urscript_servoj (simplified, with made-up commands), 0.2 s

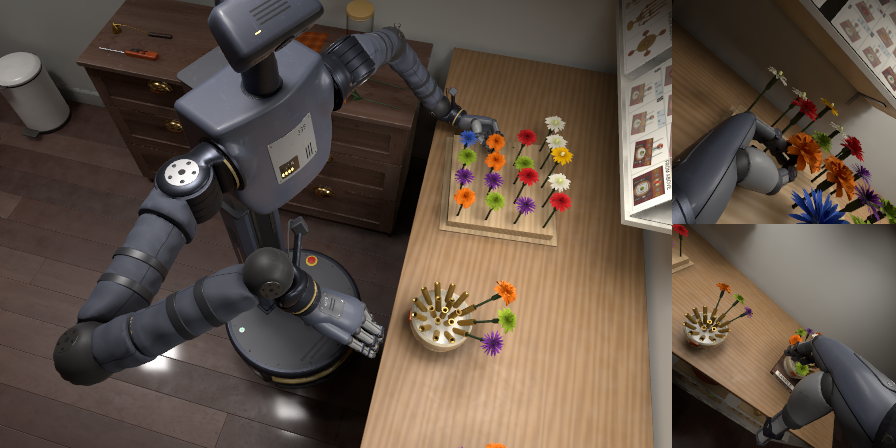R joints 91 70 -66 128 -93 77 -150, 442 -220 1240, 0 -1 -100, 87 49 0, 96, tips 15 -12 123, 21 106 124, 4 106 125, -13 107 122, -28 104 102. L joints -35 59 -11 57 46 58 107, 330 614 904, 82 -56 -15, -57 -82 -5, 6, tips 15 -33 125, 24 -55 126, 6 -54 125, -10 -40 62, -21 -40 55. Torso joints 818. Base. Camera 650 -461 2076, -36 40 -84, 75 66 -1
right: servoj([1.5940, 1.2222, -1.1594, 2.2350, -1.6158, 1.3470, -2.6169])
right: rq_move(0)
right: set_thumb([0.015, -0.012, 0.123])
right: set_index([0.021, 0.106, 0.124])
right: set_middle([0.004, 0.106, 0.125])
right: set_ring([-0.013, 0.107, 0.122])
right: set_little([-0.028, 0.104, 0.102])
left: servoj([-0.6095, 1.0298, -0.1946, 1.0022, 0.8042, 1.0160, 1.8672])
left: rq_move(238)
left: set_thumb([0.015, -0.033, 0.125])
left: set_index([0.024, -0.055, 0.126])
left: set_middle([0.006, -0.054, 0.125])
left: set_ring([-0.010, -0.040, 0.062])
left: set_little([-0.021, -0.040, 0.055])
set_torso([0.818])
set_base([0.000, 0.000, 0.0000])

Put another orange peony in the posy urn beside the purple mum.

left: servoj([-0.6086, 1.0296, -0.1948, 1.0012, 0.8037, 1.0162, 1.8669])
left: rq_move(255)
left: set_thumb([0.016, -0.046, 0.121])
left: set_index([0.022, -0.047, 0.123])
left: set_middle([0.006, -0.051, 0.123])
left: set_ring([-0.010, -0.040, 0.059])
left: set_little([-0.021, -0.040, 0.053])
